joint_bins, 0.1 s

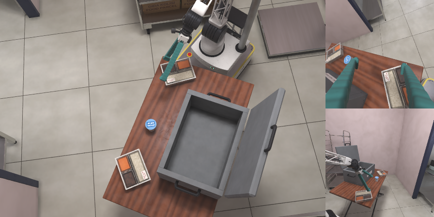R joints -2 -18 135 -17 32 77, 589 -49 952, 54 -14 -83, -76 -49 -42, 190. Torso joints 171. Camera 1314 634 2920, -24 -25 -94, -61 79 -5

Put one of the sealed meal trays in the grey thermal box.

122 128 127 125 138 123 255 128
